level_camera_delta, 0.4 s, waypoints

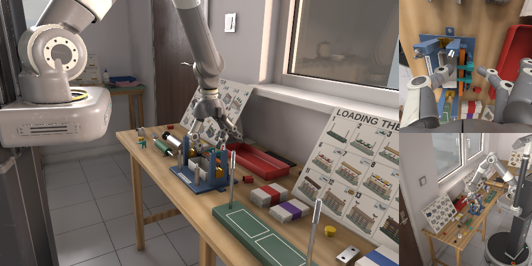R 41 369 952, 3 100 2, 86 -4 51, 53, tips 0 -39 176, 30 118 162, 0 37 178, -30 116 164. Base. Camera 463, 0 32 95, 100 -2 0

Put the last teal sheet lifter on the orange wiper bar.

R487435509499501499501t500500500i500506495m500500500r500508493 B500500500
